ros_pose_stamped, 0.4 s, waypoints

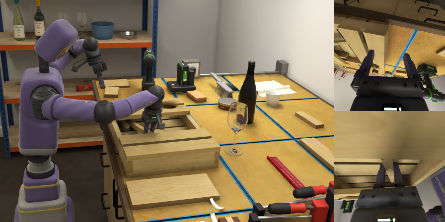R 439 -172 72, -10 19 -98, -96 -26 4, 18. L 288 149 172, 24 -14 -96, 0 99 -14, 68. Camera 113 -1642 803, 24 89 -39, 97 -24 4
right_pose: {position: {x: 0.4386, y: -0.1718, z: 0.0718}, orientation: {x: -0.788, y: 0.607, z: 0.095, w: 0.045}}
right_gripper: {position: 0.0176}
left_pose: {position: {x: 0.2875, y: 0.1494, z: 0.1723}, orientation: {x: -0.007, y: 0.990, z: -0.070, w: 0.121}}
left_gripper: {position: 0.0677}

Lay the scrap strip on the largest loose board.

right_pose: {position: {x: 0.4273, y: -0.1678, z: 0.0972}, orientation: {x: -0.622, y: 0.781, z: 0.047, w: 0.031}}
right_gripper: {position: 0.0000}
left_pose: {position: {x: 0.2874, y: 0.1494, z: 0.1723}, orientation: {x: -0.007, y: 0.990, z: -0.071, w: 0.121}}
